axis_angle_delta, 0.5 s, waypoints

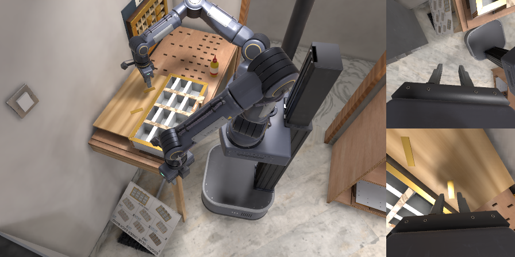R 561 -89 944, -1 0 -100, 63 -77 0, 31. L 279 425 1051, 0 -1 -100, -58 -81 1, 40. Base. Camera 151 770 1879, 12 -55 -83, -98 -19 -2

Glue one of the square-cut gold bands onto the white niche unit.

right position: 0.0 -0.1 -4.6; rotation: 0.59 -0.81 0.00 0.4
left position: 0.0 0.0 0.0
base: 0.0 0.0 0.0
